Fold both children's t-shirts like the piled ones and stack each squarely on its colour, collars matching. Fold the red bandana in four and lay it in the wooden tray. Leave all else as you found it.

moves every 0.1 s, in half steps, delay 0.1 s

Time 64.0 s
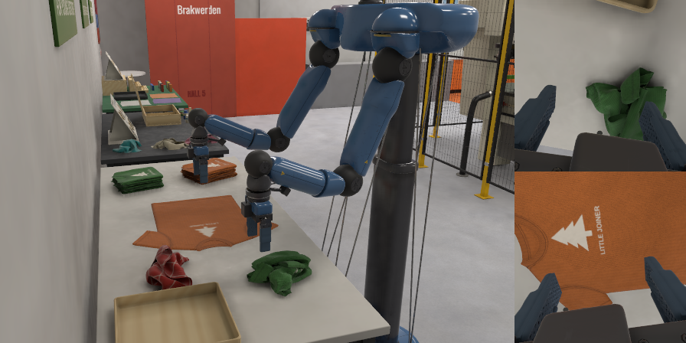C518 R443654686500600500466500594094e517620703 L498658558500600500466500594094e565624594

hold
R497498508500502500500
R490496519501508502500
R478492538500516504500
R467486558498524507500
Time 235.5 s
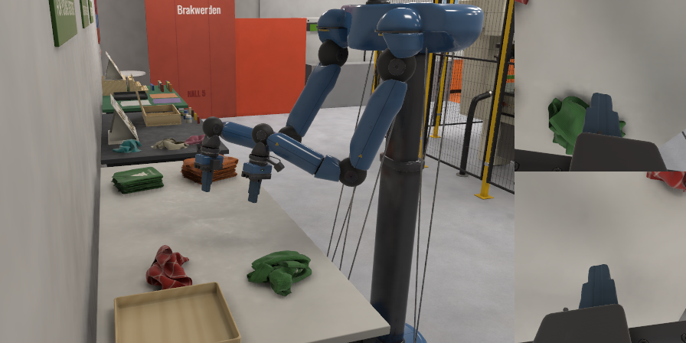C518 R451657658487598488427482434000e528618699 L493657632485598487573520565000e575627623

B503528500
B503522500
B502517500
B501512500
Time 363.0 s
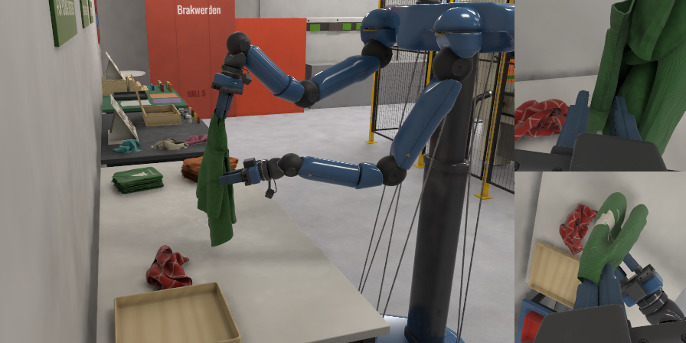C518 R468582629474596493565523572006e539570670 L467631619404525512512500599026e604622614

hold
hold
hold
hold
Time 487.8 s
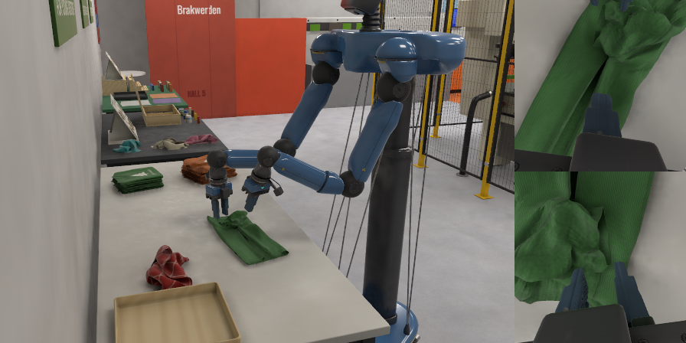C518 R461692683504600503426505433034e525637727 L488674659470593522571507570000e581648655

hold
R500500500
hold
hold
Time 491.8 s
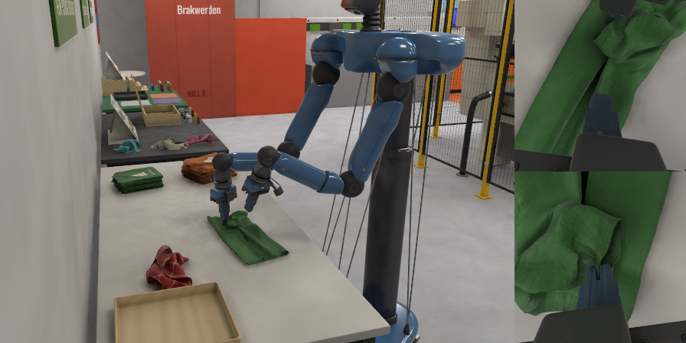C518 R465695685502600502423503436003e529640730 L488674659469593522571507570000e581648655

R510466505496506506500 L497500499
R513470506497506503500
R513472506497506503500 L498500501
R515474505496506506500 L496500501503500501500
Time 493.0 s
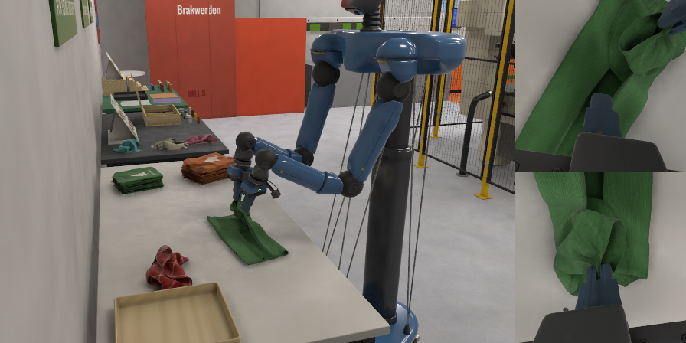C518 R478676690484598493413483454003e545649739 L485675660467591526570505572000e580648655

R535484514495514508500 L491504504503500501500
R535488514495512510500 L492504507505500502500
R535492514495512510500 L492506507505498502500
R533494513497514508500 L493506509504498500500
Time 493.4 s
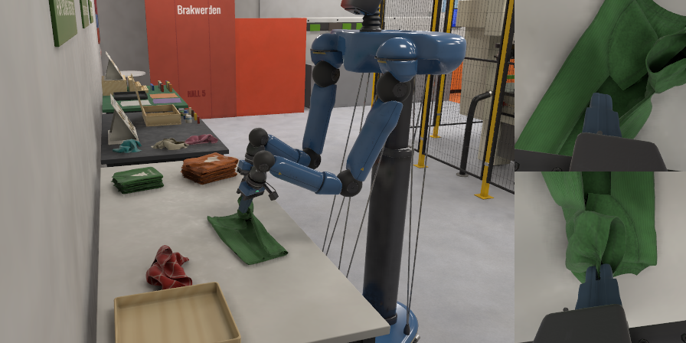C518 R486673694476597491410474464003e553652744 L483676661466589529569503572000e579647654

R532498511498514507500 L491508514506498500500
R532502511498512507500 L488510520506498500500
R530504512498512507500 L488512524506498500500
R531506514498512507500 L487514528506498500500
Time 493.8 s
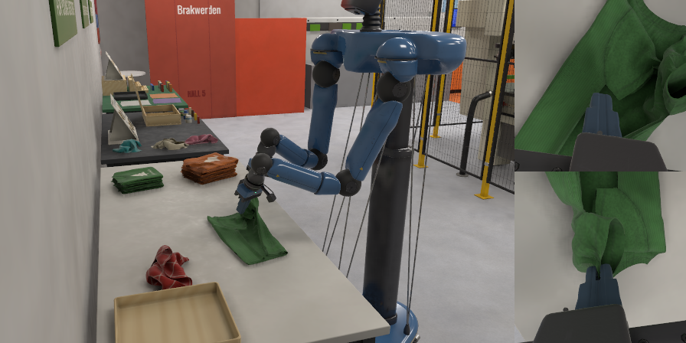C518 R493673696470595492409469474003e561653750 L480679665465588532568500573000e578647655

R533508513498512507500 L484514536506500500500
R532508511498512507500 L484516541506500500500
R532510511498512507500 L482518543506498500500
R533514513498512507500 L481520546506498500500
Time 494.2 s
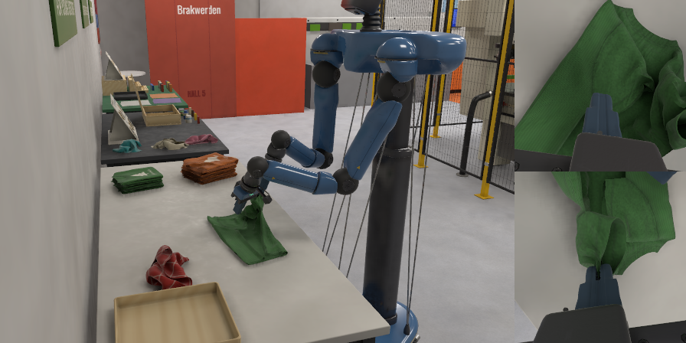C518 R500674699464593494409463482003e568654756 L477682673466587536567496574000e576646656

R533516513498512507500 L479522551506498500500
R532518511498512507500 L480522553506498500500
R532522511498512507500 L480522553504498500500
R530522510498512507500 L481522550504498500500
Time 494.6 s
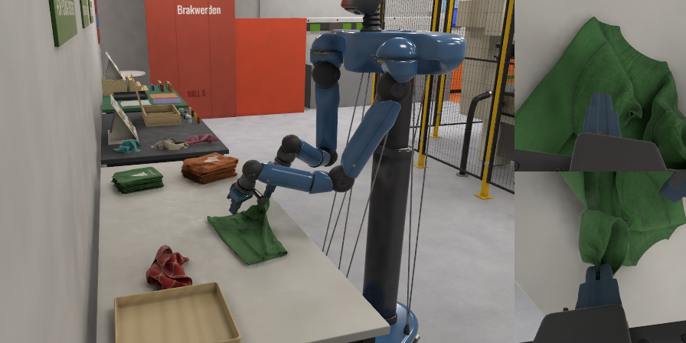C518 R507678702458591497410458491003e574654764 L472687684466585540566492575000e573645659

R522518507498508505500 L485516540504500500500
R514512503499504503500 L492510524504500500500
L495504510
R503500501501502502500 L499500503
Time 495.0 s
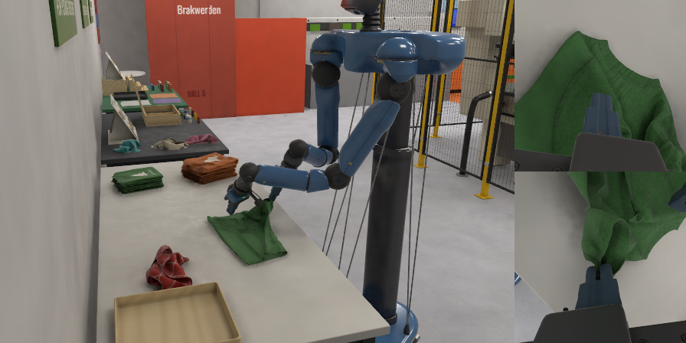C518 R511682703455589498411455496003e576653770 L469691692465584542566490575000e570643662

hold
R500500500500500500500
hold
hold
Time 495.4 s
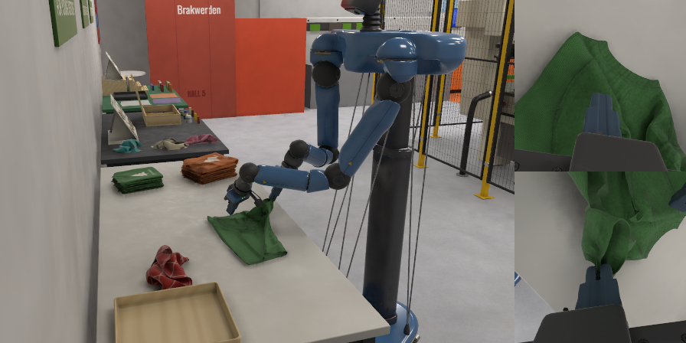C518 R511682703455589499411454497003e576653770 L469691692465584542566490575000e570643662

hold
L500504504
L498510511
L499514520
L499518524
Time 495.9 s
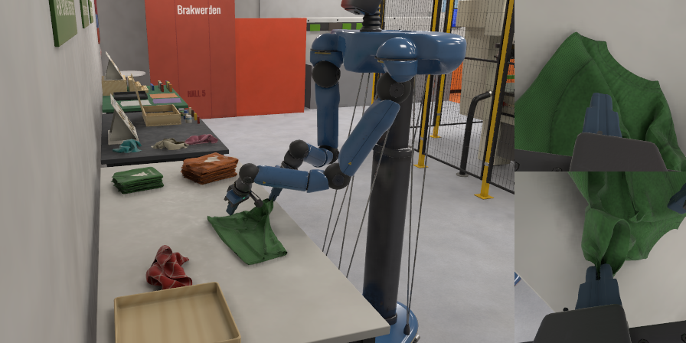C518 R511682703455589499411455497003e576653770 L469692693465584542566490575000e569643662

L497520527
L497518525
L500516522
L499512515498500501500
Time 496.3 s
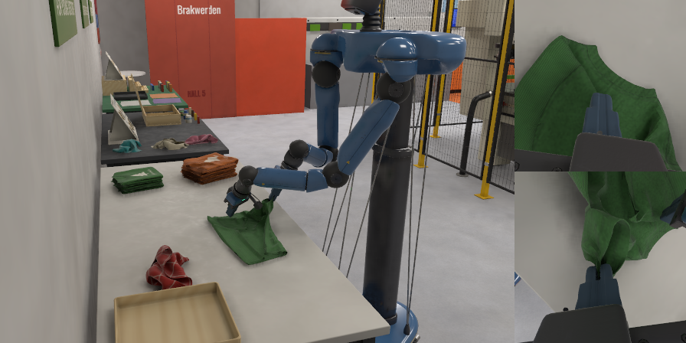C518 R511682703455589499411455497003e576653770 L469696698465584542566490574000e568642664

hold
L501500502
hold
hold
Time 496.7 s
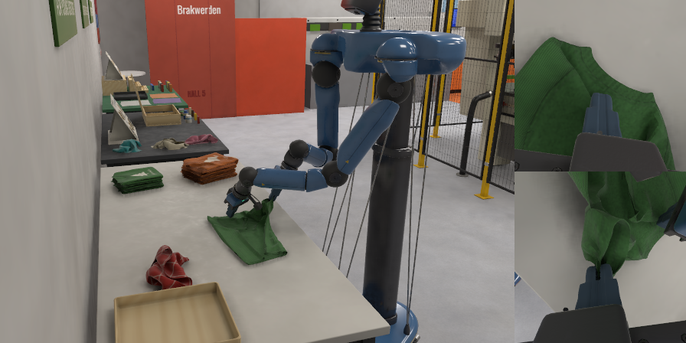C518 R511682703455589499411455497003e576653770 L469697700465584541566491575000e568642665

L500500500
L500502500
L500506500
L500506500
L500506500
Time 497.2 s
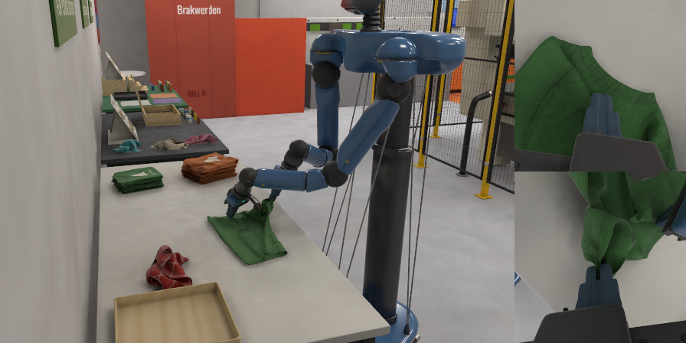C518 R511682703455589499411455497003e576653770 L469698700465584541566491575000e568642665

L500506500
L500506500
L500506500
L500506500
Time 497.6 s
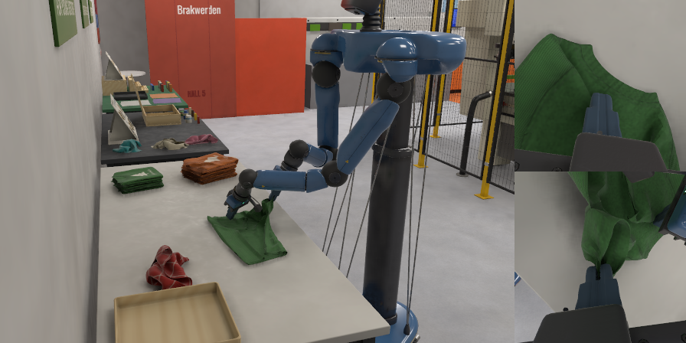C518 R511682703455589499411455497003e576653770 L468700700465584541566491575000e568642665

L500508500
L500510500
L502512499
L500500500
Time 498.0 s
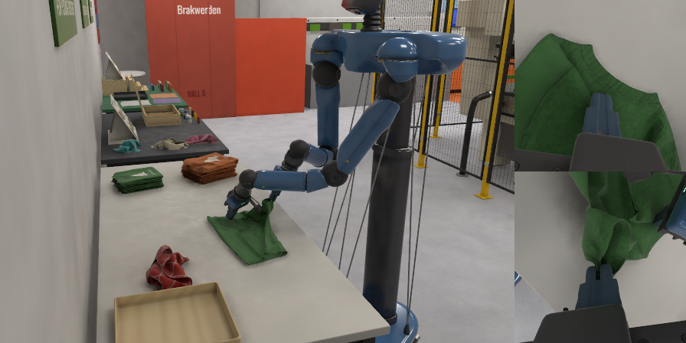C518 R512682703454589499411454497003e576653770 L468700700464584541566491575000e568642665

hold
hold
hold
hold
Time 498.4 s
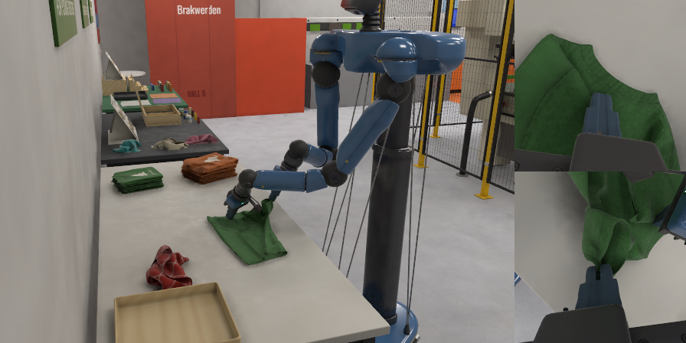C518 R511682703455589499411455497003e576653770 L468700700465584541566491575000e568642665

hold
R503502501 L502502499
R505504502501502502500
R510508505500504504500
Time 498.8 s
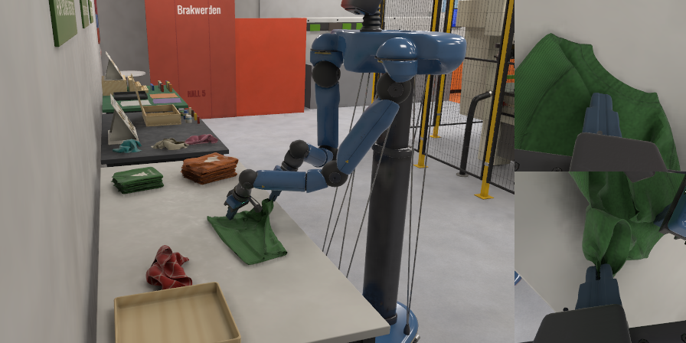C518 R512682703454589499411454497003e576653770 L468700700465584541566491575000e568642665

R516512507500506504500
R517514511500508504500
R519514510500508504500
R519514510500506506500
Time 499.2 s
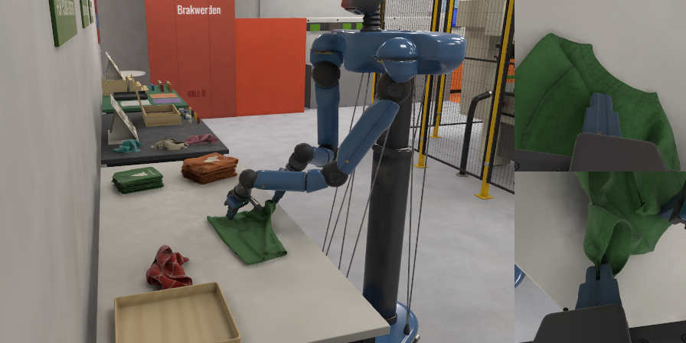C518 R515685705451587501413451501003e577652774 L468700700465584541566491575000e568642665

R517516511500506506500
R516516509500506506500
R516516509500506504500
R516516509500506504500
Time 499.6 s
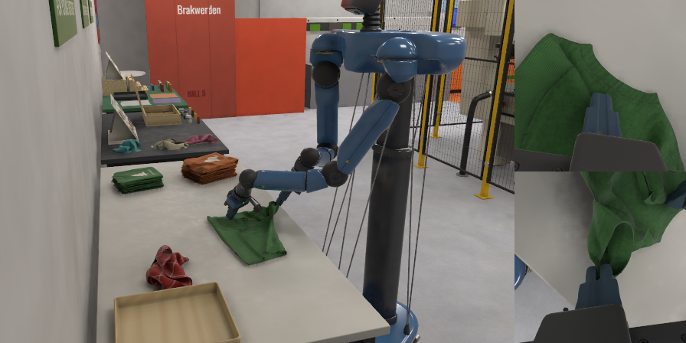C518 R519688707447585504415447505003e577651778 L468700700465584541566491575000e568642665

R516514509500504504500
R517516511500502506500
R517518511500502506500
R516516509500502504500
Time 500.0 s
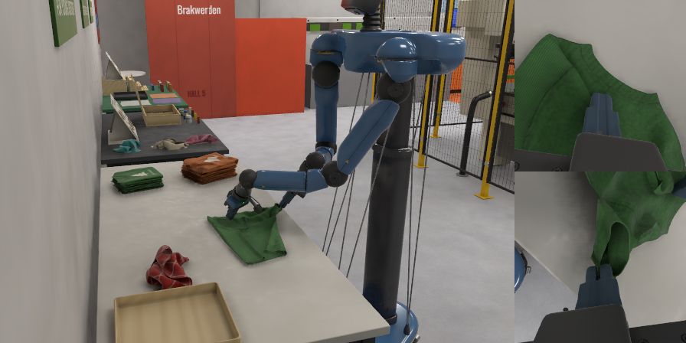C518 R523692709444583505418444507003e576650783 L468700700465584541566491575000e568642665

R514514508501502502500
R511510506501502502500
R508506503
R503504501501500502500
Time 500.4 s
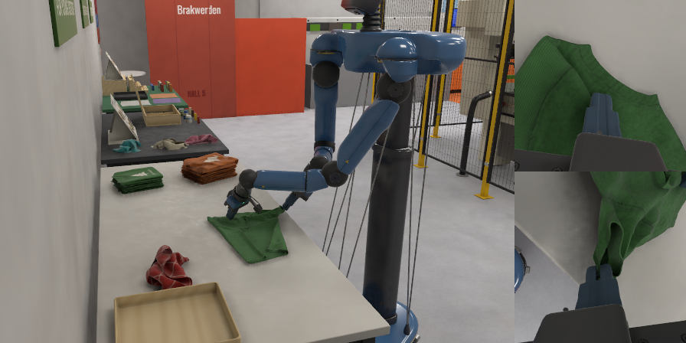C518 R525695711442581506419442509003e575649785 L468700700465584541566491575000e568642665

hold
hold
hold
R504500500
R508502499
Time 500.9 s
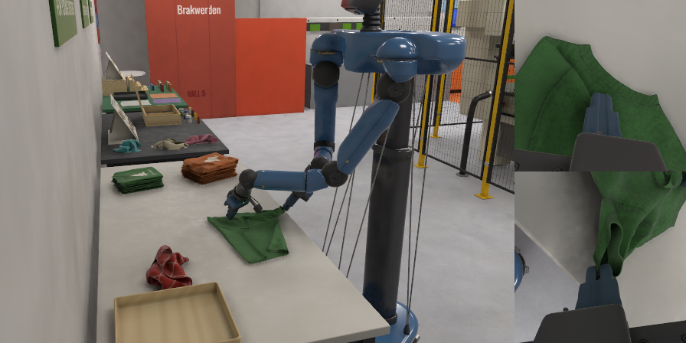C518 R525695711442581506420441508003e574649786 L468700700465584541566491575000e568642665

R508502499
R509502501500502500500
R509502501
R508502499
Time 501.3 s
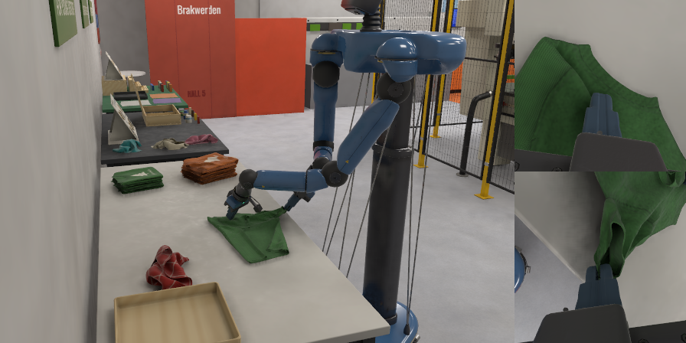C518 R527696711441581506420441509003e573649786 L468700700465584541566491575000e568642665

R506502500 L500498500
L502494499
L501488497
L502482495
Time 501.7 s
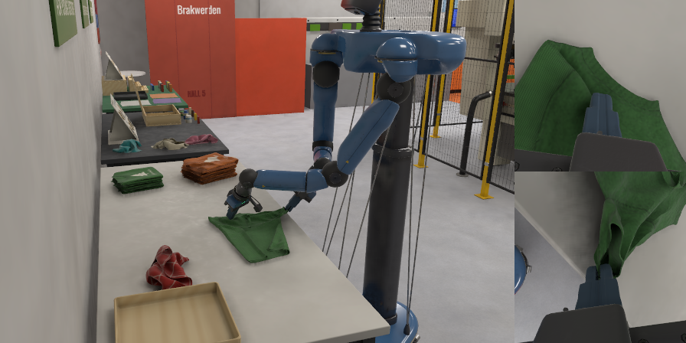C518 R528696711442581507420441509003e573649786 L469699700465584541566491575000e568642665

R500498500 L503480492
R499496498499498498500 L505480490
R497492499 L506478487
R496488500499498498500 L506478487
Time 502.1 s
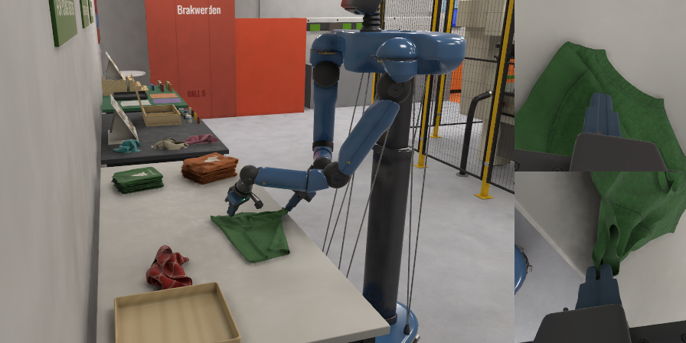C518 R528695710442581506419442508003e573649786 L470695698465584541566491575000e569643664

R495484498499496498500 L506478483498502501500
R492482497501494497500 L507476478496502500500
R490478497501494497500 L509474473494502500500
R490474495501492497500 L511474468494502500500
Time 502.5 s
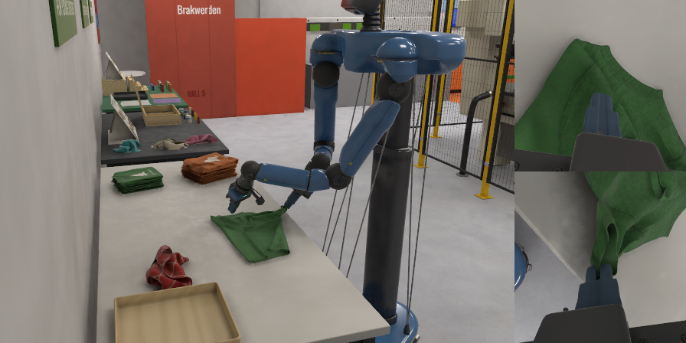C518 R527692710444583504418444505003e574649786 L471690694465585540567493574000e571644663

R486472492503490497500 L512474463494502500500
R480470493502490495500 L510474460494502500500
R477468492502490495500 L512474459494502500500
R475468490502490495500 L514476458494502500500
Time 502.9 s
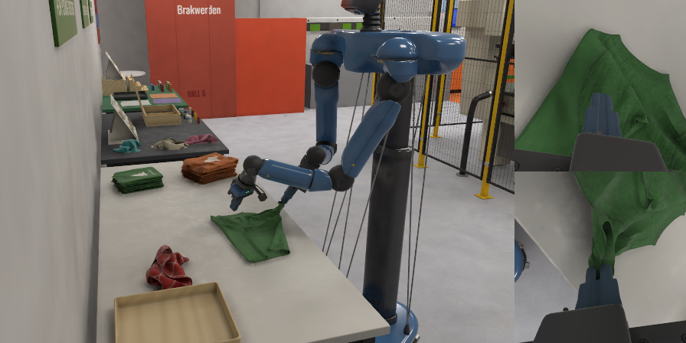C518 R523686709447585501415447498003e576650784 L474684686465587536568497573000e573645661

R472470489502490495500 L514480458494502500500
R472470489502488493500 L514482458494500500500
R470472488503488492500 L512484463494500500500
R467476487504490494500 L512490465492502501500
